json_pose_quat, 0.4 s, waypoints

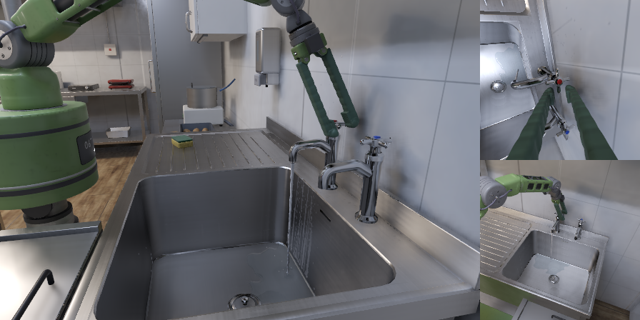R 896 -346 1084, 41 -15 -90, 91 -1 41, 32. Camera 516 -1018 1237, 17 93 -31, 98 -19 -1
{"arm": {"position": [0.896, -0.346, 1.084], "rotation": [0.201, 0.702, 0.676, 0.097], "gripper": 0.032}}

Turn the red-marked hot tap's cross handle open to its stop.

{"arm": {"position": [0.876, -0.340, 1.122], "gripper": 0.072}}
